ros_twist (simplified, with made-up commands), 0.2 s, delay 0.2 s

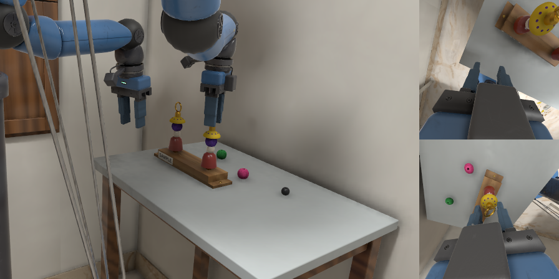R 453 100 157, 0 0 -100, -85 -52 0, 36. L 332 281 120, 11 4 -99, 32 -95 0, 41. Base. Camera -229 -681 411, 63 73 -28, 77 -63 9

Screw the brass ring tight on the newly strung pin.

right_twist: {linear: {x: -0.001, y: -0.004, z: 0.004}, angular: {x: 0.01, y: 0.04, z: 2.19}}
right_gripper: {position: 0.036}
left_twist: {linear: {x: 0.000, y: 0.000, z: 0.000}, angular: {x: 0.00, y: 0.00, z: 0.00}}
left_gripper: {position: 0.041}
cmd_vel: {linear: {x: 0.000, y: 0.000}, angular: {z: 0.00}}
